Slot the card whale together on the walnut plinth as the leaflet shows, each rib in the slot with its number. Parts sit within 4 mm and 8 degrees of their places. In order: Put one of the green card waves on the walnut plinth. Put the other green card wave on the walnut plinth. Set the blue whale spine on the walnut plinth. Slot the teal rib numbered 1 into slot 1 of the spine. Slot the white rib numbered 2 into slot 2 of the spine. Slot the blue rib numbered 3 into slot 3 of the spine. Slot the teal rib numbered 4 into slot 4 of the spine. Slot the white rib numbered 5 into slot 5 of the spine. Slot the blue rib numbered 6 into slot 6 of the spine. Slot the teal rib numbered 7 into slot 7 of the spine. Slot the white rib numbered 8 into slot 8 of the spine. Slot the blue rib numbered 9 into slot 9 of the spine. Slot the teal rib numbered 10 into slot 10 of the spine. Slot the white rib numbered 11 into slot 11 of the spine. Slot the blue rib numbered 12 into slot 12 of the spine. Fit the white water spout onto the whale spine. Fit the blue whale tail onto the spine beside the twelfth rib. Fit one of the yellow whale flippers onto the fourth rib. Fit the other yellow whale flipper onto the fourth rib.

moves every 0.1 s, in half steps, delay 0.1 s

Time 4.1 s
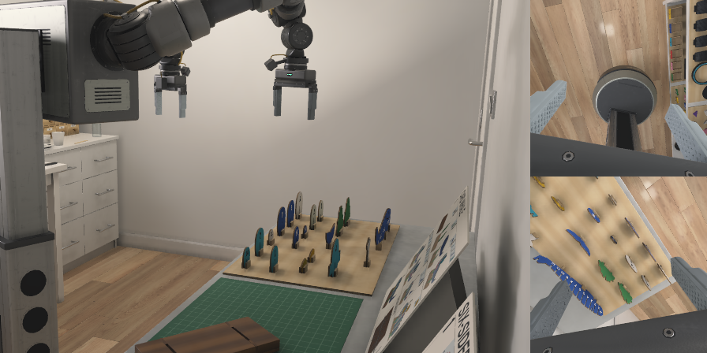C511 R519537666500600500422500563110e516451607 L418545731500600500578500437110e361467749

B500500570
B500500564
B500500557
B500500552
L503500499 B500500545
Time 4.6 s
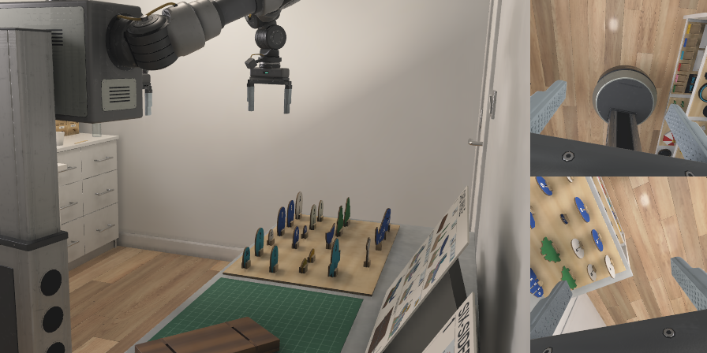C511 R501537698500600500410500544110e512451640 L388545738500600500590500456110e329467743

B500500537
R503500499 B500500529
R503500497 L503498499 B500500522
B500500514
R503500497 L503498499
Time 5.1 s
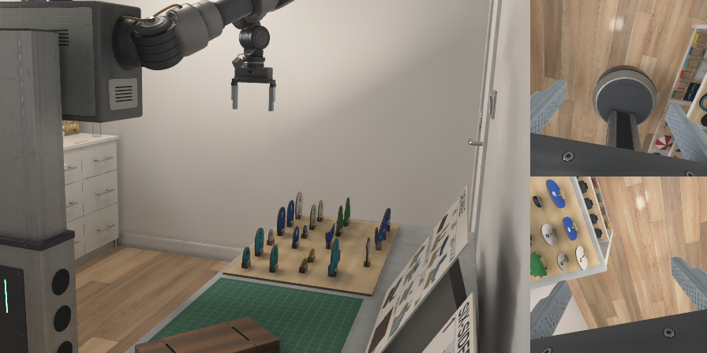C511 R491537711500600500406500534110e508451654 L375545739500600500594500466110e316467738

L503500499 B507500501
B518500499
B531500499
B542500500
B551500500
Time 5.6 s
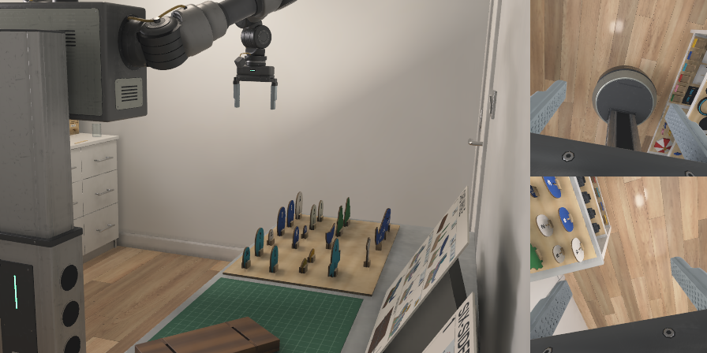C511 R495536721500600501406500534110e512451665 L379545749500600500594500466110e320467749

B557500500
B560500500
B560500500
B557500500
B550500500
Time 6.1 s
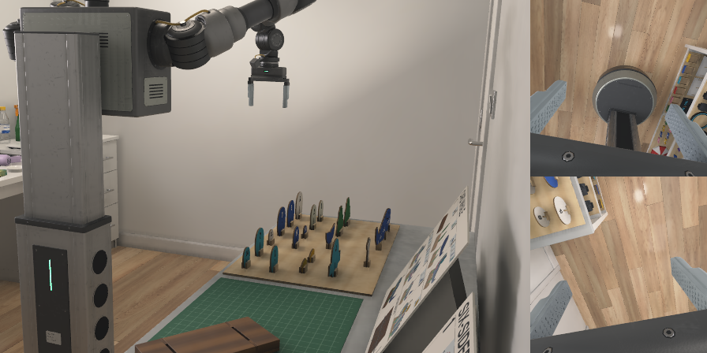C511 R506537751500600500406500534110e523451694 L390545779500600500594500466110e330467778

B541500500
B530500500
B519500500
B507500498
B500500490
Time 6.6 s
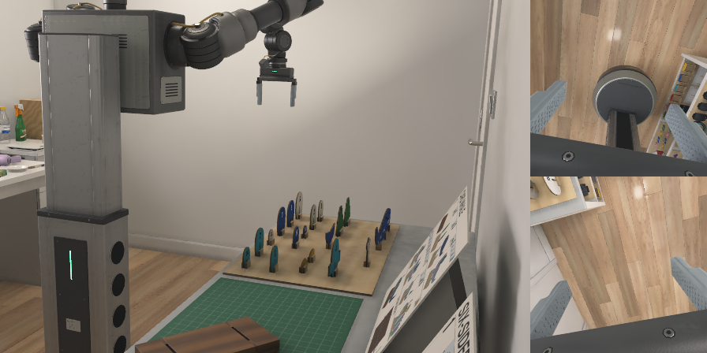C511 R511537765500600500406500534110e528451707 L395546793500600499594500466110e335467791

B499500477
R502498494 L503498497 B500500463
B500500450
B500500440
R505502497 B500500432
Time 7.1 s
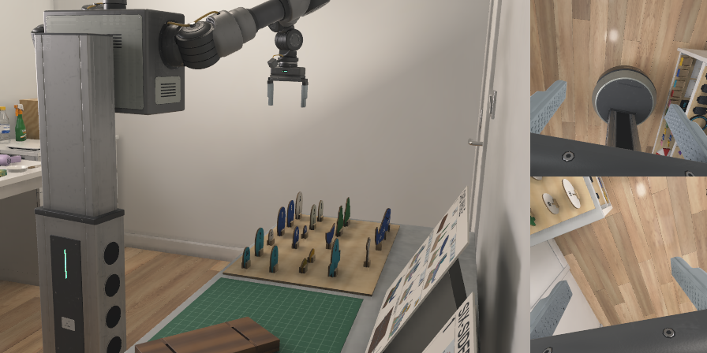C511 R525537745500600500412500548110e533451686 L414546791500600500588500452110e355467798

L501498496 B500500427
B500500424
L499498497 B500500423
B500500427
B500500431
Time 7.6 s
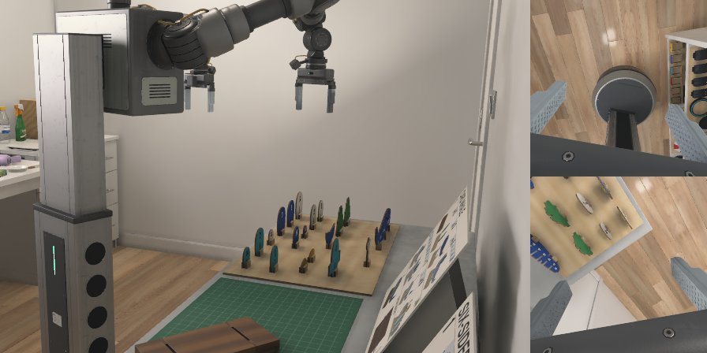C511 R543537705500600500428500570110e535451646 L449545779500600500572500430110e394467802

B500500440
B500500450
B500500462
R497498503 L495500503 B500500475
R498498506 B500500489
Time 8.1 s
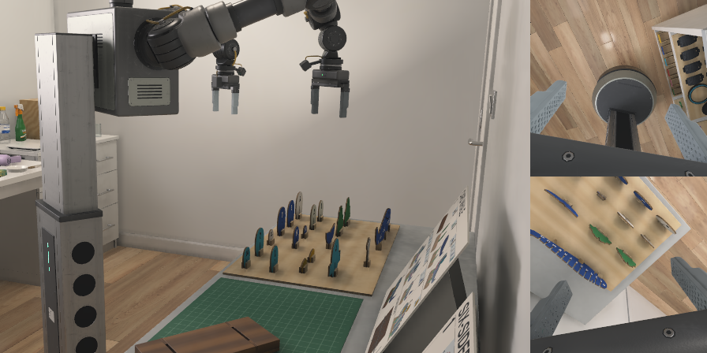C511 R548537679500600500441500581110e531451622 L468545767500600500559500419110e418467800

R498498508 L496500505
hold
hold
hold
hold
